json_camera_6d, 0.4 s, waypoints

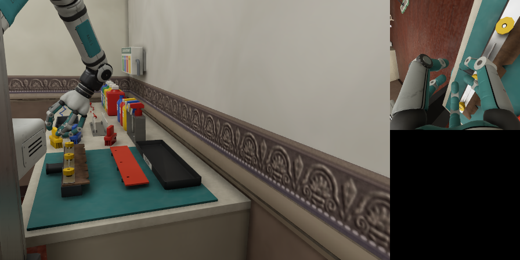R -474 -2 1047, -58 82 0, 80 56 -23, 43, tips 0 -34 146, 27 -9 145, 16 23 145, -16 22 145, -26 -9 145. Camera 411, 3 -97 -23
{"arm": {"position": [-0.474, -0.002, 1.047], "rotation": [0.185, 0.132, 0.974, 0.796, 0.561, -0.228], "gripper": 0.043, "thumb": [0.000, -0.034, 0.146], "index": [0.027, -0.009, 0.145], "middle": [0.016, 0.023, 0.145], "ring": [-0.016, 0.022, 0.145], "little": [-0.026, -0.009, 0.145]}}

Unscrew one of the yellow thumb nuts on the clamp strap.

{"arm": {"position": [-0.473, 0.007, 1.086], "rotation": [0.538, 0.175, 0.825, 0.762, 0.318, -0.564], "gripper": 0.046, "thumb": [0.000, -0.031, 0.146], "index": [0.030, -0.009, 0.147], "middle": [0.018, 0.025, 0.147], "ring": [-0.018, 0.025, 0.147], "little": [-0.030, -0.009, 0.147]}}
